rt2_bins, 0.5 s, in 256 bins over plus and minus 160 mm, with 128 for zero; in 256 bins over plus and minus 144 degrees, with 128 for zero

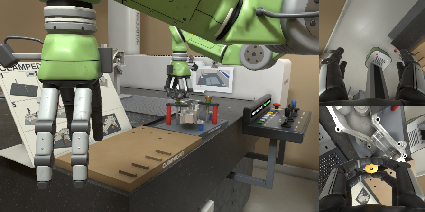R 540 -317 968, 1 0 -100, -86 51 0, 0, tips 18 -6 129, 18 5 129, -18 5 130, -18 -7 130. L 414 397 1025, 0 0 -100, 49 -87 0, 126, tips 18 74 147, 18 -74 147, -18 -74 147, -18 74 147. Base. Camera 174 664 1157, 40 -89 -20, -91 -42 2

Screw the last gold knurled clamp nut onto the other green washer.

0 128 128 127 128 128 71 255 128 128 128 128 128 128 128 128 128 128 128 128 128 128 128 128 128 128 0 128 128 128 128 128 128 128 128 128 128 128 128 128 128 128
